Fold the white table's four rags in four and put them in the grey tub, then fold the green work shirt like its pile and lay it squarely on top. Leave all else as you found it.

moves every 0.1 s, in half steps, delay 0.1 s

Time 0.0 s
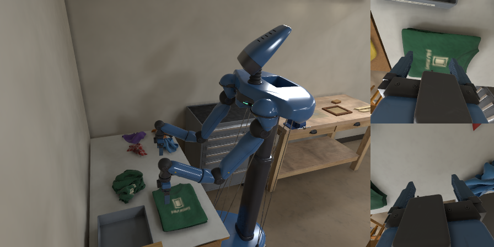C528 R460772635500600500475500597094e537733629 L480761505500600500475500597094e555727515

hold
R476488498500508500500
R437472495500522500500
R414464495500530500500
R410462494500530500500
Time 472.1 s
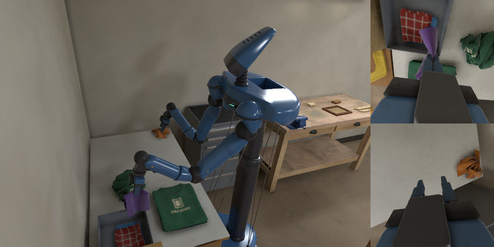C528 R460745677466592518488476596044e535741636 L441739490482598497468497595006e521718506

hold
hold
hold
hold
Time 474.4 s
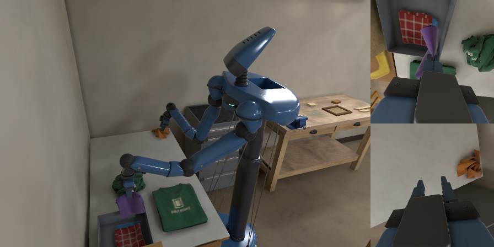C528 R459745677466592518488476596044e535741636 L431742487497600499468500595006e509702503

L494498498
L500498500
hold
hold
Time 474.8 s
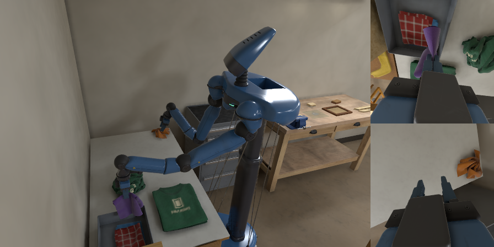C528 R460745677466592518488476596044e535741636 L428743486500600500468500595006e506696502

hold
R500500500 L500500500
R500510500e500510500 L500510500e500508500
R500526500e500526500 L500526500e500526500
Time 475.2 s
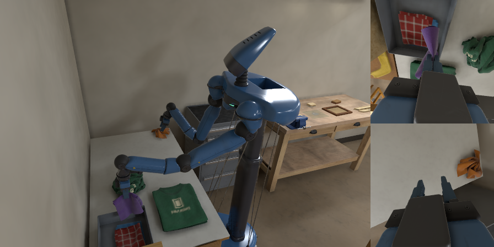C528 R460745677466592518488476596044e535741636 L428743486500600500468500595006e506696502

R500540500e501540498 L502540501e500538500
R500548500e504542498 L500548500e500542500
R500546500e504542498 L500546500e500540500
R503542500e501540498 L500542500e500540500
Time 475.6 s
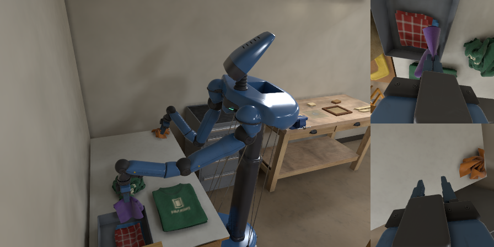C528 R460754677466592518488476596044e535748636 L428751486500600500468500595006e506703502

R503536500e499540502 L500534500e500538500
R500522500e492536504 L503522500e498534499
R500506500
L500500500
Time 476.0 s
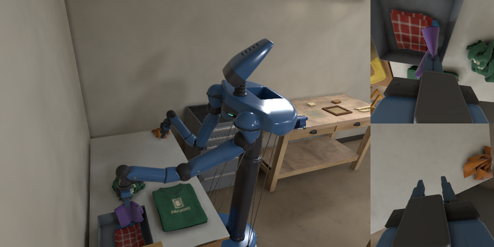C528 R460762677466592518488476596044e535757636 L428759486500600500468500595006e506712502

hold
hold
hold
hold
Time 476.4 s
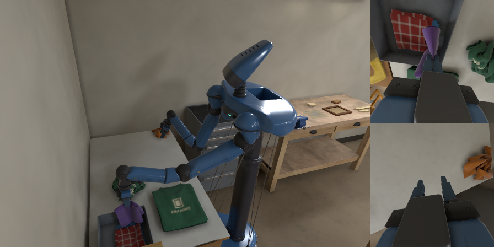C528 R460761677466592518488476596044e535757636 L428759486500600500468500595006e506712502

hold
L502518488
L502536476501500498500
L505540468
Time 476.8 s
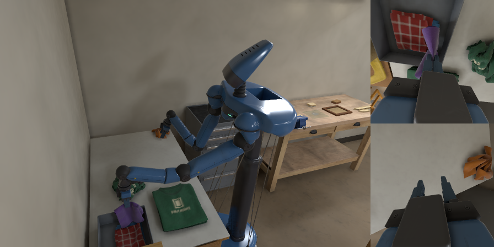C528 R460761677466592518488476596044e535757636 L428761485500600500468500595006e506712502

L508532465
R500500500 L512532463
L513530462
L513530462
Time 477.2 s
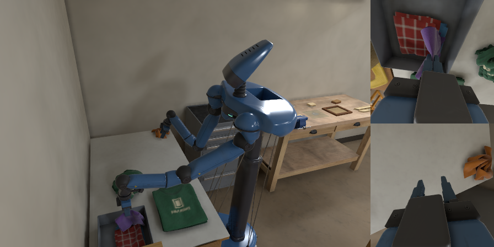C528 R460761677466592518488476596044e535757636 L430769478501600500468500595006e507712498

L513530462
L513532462
L512532463
L512530463
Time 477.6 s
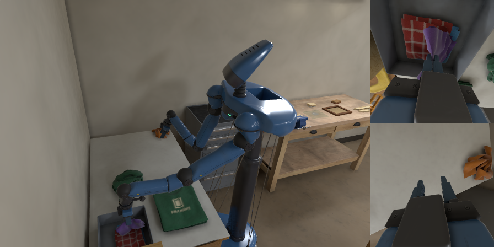C528 R460762677466592518488476596044e535757636 L433776469501600500468500595006e508713494

L513528462
L511528460
L510530462499500502500
L511530460498500506500
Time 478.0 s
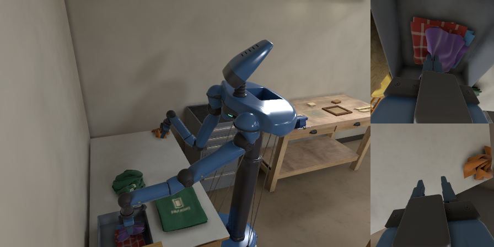C528 R460762677466592518488476596044e535757636 L435783461501600500469500595006e508709489

L509528464497500507500
L506518477498500506500
hold
hold
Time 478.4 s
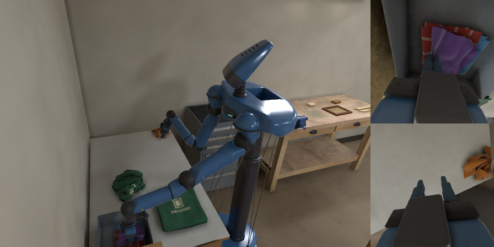C528 R460761677466592518488476596044e535757636 L437789453497600499469500595006e510711486

hold
hold
L503508497
L502514494497498500500
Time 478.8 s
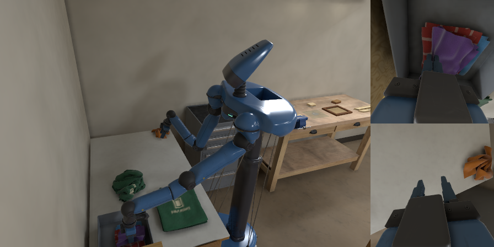C528 R460762678466592518488476596044e535757636 L437789454496600499469500595006e511711486

L501510496
hold
hold
hold
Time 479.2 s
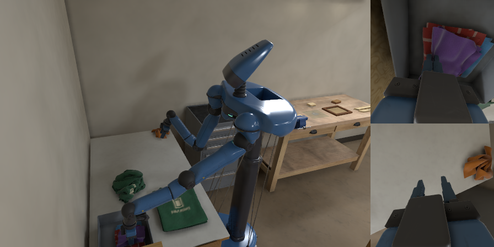C528 R460762677466592518488476596044e535757636 L438791453496600498468501595006e510710485

hold
hold
L501498498
hold
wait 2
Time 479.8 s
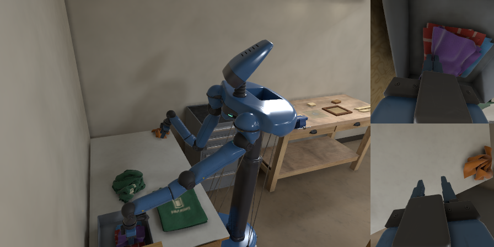C528 R460762677466592518488476596044e535757636 L438791453496600498468501595006e510710485

L501500498501500498539
hold
L500498500
hold
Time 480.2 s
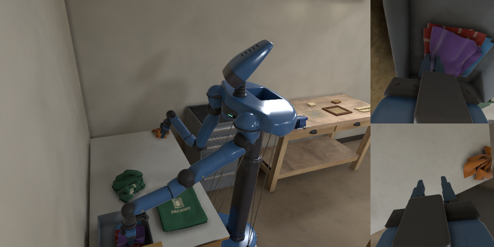C528 R460762677466592518488476596044e535757636 L438791452497600498468501595021e509707484

hold
hold
hold
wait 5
L501472496
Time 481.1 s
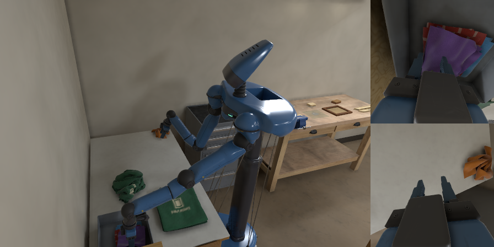C528 R460762677466592518488476596044e535757636 L438791453497600498468501595045e509708485

L503448493503502497500
L505442497
L503442503503500497500
L503446515
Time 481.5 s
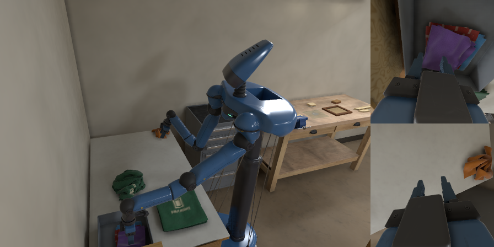C528 R460762677466592518488476596044e535757636 L438781452498600499469500595045e511712485

L501446527
L505454538
L508460545
L511468547
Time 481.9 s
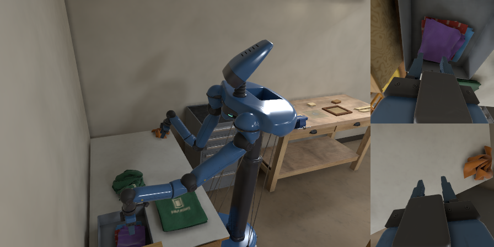C528 R460762677466592518488476596044e535757636 L439769458499600500469500595045e513717488

L516472547
L521478550
L524484550
L516490531
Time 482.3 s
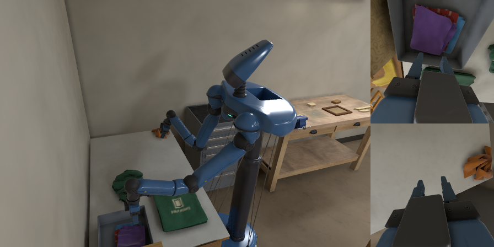C528 R460762677466592518488476596044e535757636 L443764469499600500469500595045e516724494

L505496509
hold
hold
hold
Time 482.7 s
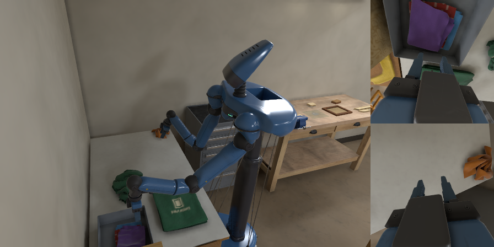C528 R460762677466592518488476596044e535757636 L444763472499600500469500595045e517727496

hold
R502496501 L502494501
R502482501e500484500 L502482501e500482500
R500464500e500466500 L500466500e500464500
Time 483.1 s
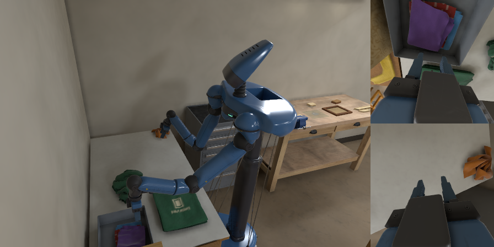C528 R460761678466592518488476596044e535757636 L444762472499600500469500595045e517727496

R501454498e499456502 L501454498e498454499
R501450498e496456502 L503450500e497454500
R500450500e496456502 L500450500e497454500
R500458500e500458500 L500458500e499456502
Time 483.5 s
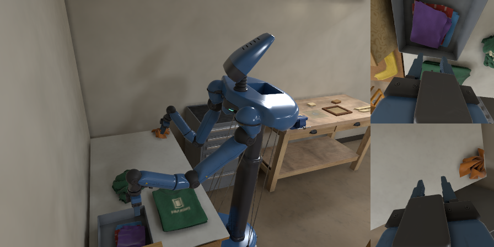C528 R460750677466592518488476596044e534748637 L444752472499600500469500595045e517718496

R500472500e508462496 L500472500e502462501
L500488500
hold
hold
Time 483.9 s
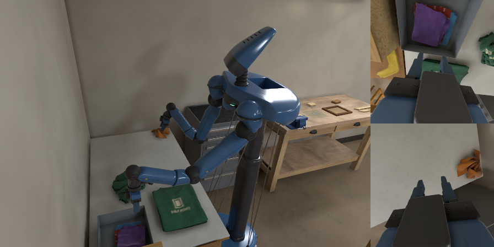C528 R460746677466592518488477596044e535740636 L444747472499600500469500595045e517710496

hold
hold
hold
B500494500
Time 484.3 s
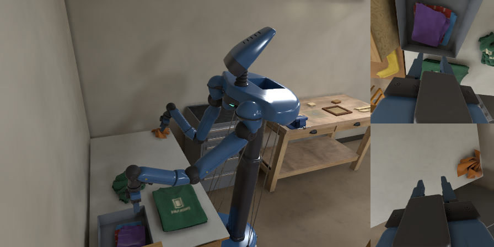C528 R460746677466592518488476596044e535741636 L444747472499600500469500595045e517711496

B500485500
L499498504498500499500 B500475500
B500467500
B500459500
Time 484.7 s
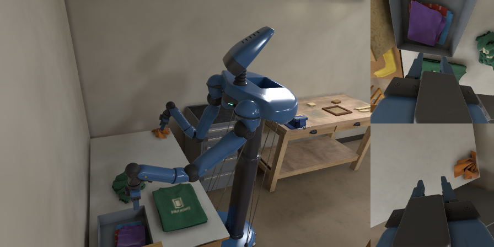C528 R458745684466592519488476596044e533741642 L442747478499600500469500595045e516710502

B500453499
R500500503 B499448499
B499445500
B500444500
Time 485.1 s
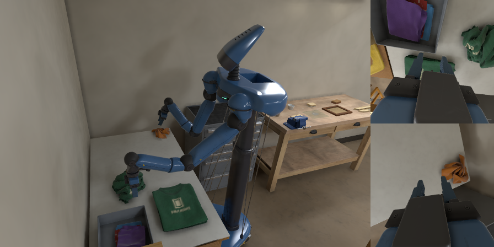C528 R453746706466592518488476596044e528741662 L437747500500600500469500595045e511710522

B500445500
L500500500 B500447499
B500451499
B500457500
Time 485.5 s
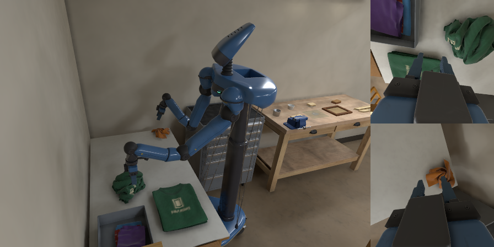C528 R447746730466592518488477597044e523741686 L431747524500600499469500595045e505710545

B499464500
B500472500
B500482500
B500491500
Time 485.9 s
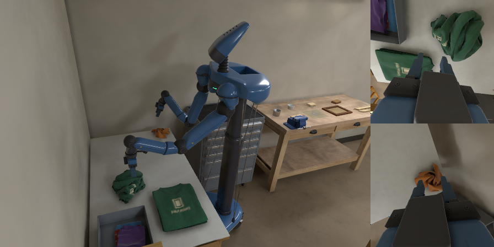C528 R443746745466592518488477597044e519741702 L427746539500600499469501595045e501710561

hold
hold
hold
hold
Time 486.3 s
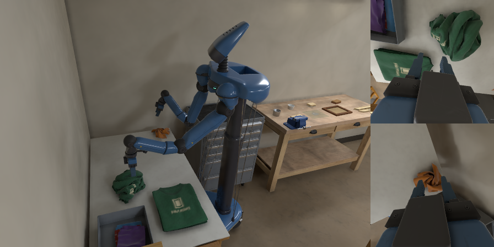C528 R443745745466592518488476596044e518741704 L427747539500600500469500595045e500710564

hold
R509522495498488493497 L516498528500508510495
R519540487497478485500 L531500551498518522500
R524546483497474482500 L539502557497522526500
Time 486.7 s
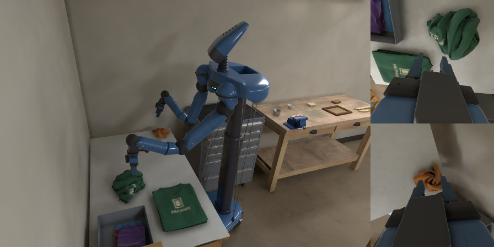C528 R444749744468594516481478596044e519741704 L429747543494600499473499596045e503714565

R525544482497474482500 L540500556498520524500
R523542485499474486500 L537502559500520523500
R519542487500474490500 L533502558498522524500
R517542488499474486500 L532504556498522524500
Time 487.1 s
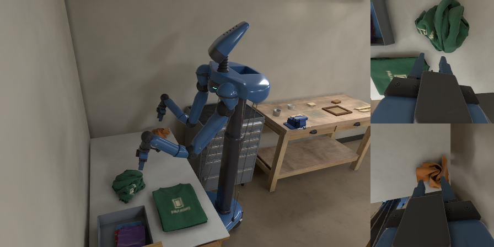C528 R449759741477597509460483590041e522742702 L437747556475597500489497599040e517728572

R517540488498474483500 L532504556498520524500
R517538488500474487500 L530502555498520524500
R516536490502476488500 L530502555500520523500
R515534491500476487500 L528504554501520524500
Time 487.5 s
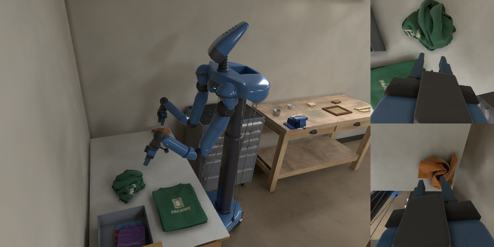C528 R453768738486599505442488580041e524743700 L444747568457590504506499600040e533738579

R515532491500478487500 L526504554503522525500
R515532491499482489500 L526506554504520524500
R513530493496484489500 L526508554508520522500
R512530494495486491500 L526512554510520523500
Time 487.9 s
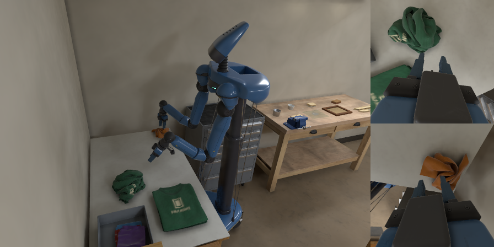C528 R456775736495600503429495570041e525743699 L450749580443581513521499598040e549743583

R511528493496486492500 L526516554511520524500
R511528493497486495500 L526518554511520524500
R509528495498486499500 L524522553512520523500
R509526495500486500500 L524524550511520522500
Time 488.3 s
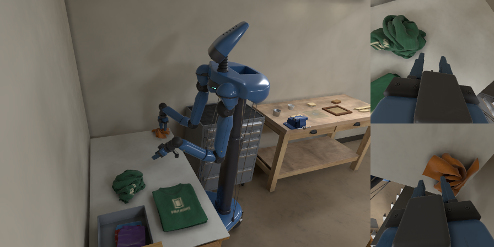C528 R458782735500600499421501562041e526743699 L456752593433568529536497593040e565745586

R507526495500486500500 L524526550510520523500
R505524497500488500500 L521528550511522524500
R505522497500488500500 L521530550511522524500
R505522497502486501500 L521532550510520523500
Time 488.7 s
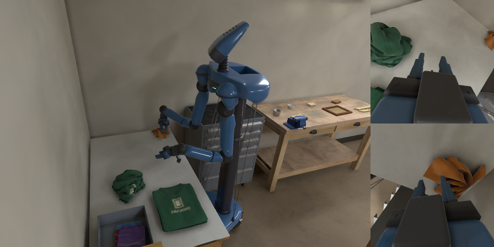C528 R460787734501600499416501554041e529744698 L460758604428553545552497586040e579744587

R505520497502486501500 L519530546509518520500
R503512500500492500500 L511518527507512513500
hold
L500500500
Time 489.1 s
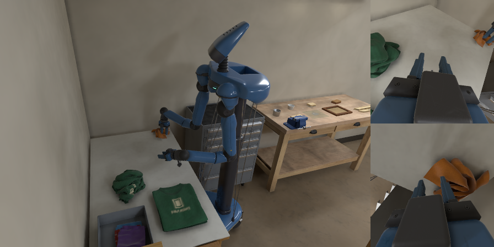C528 R461791734500600500412500547041e530744697 L464764612427541555561500580040e586743588

hold
R500502500
R499518502
R498534506
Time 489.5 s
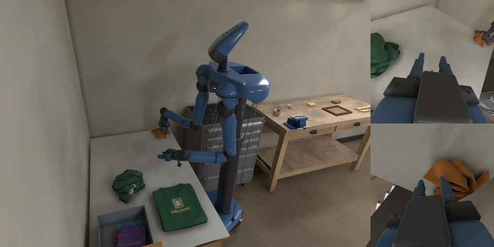C528 R461792734500600500412500547041e530744697 L464764612427541556561500579040e586743588

R497542507
R498540506
R499526504
hold
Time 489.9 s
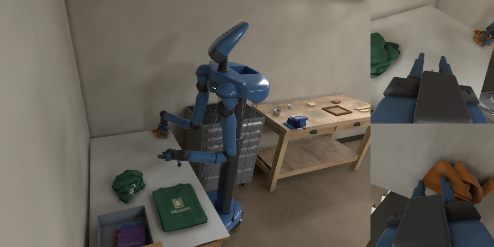C528 R460800735501600500412501547041e530744697 L463764612427541555561500579040e586743588

hold
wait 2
R500500500500500500497
hold
hold
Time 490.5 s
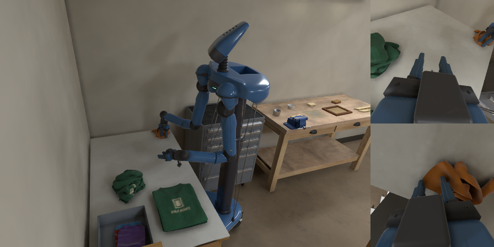C528 R460801735500600500412500547041e530744697 L464764612427541556561500579040e585743588

R500500500500500500497
hold
R500500500500500500497
hold
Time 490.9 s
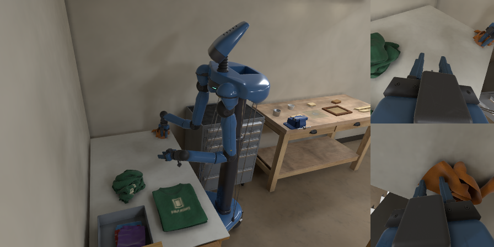C528 R460801735500600500412500547035e530744697 L464763612427541556561500579040e585743588

R500500500500500500497
hold
R501500498500500500497
hold
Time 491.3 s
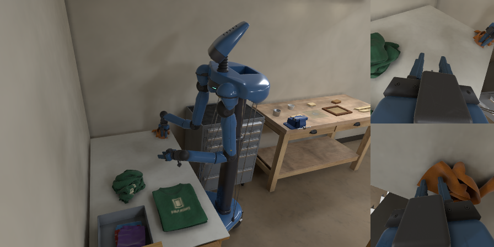C528 R460801735500600500412500547029e530744697 L464763612427541556561500579040e586743588

R500500500500500500497
hold
R500500500500500500497
hold
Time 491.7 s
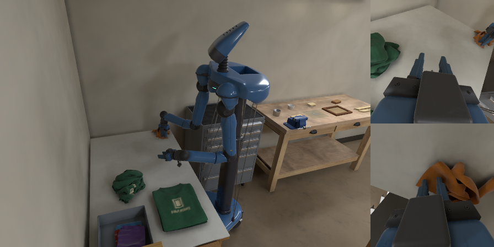C528 R460801735500600500412500547024e530744697 L464763612427541556561500579040e586743588

R502500501500500500497
hold
R500500500500500500497
hold
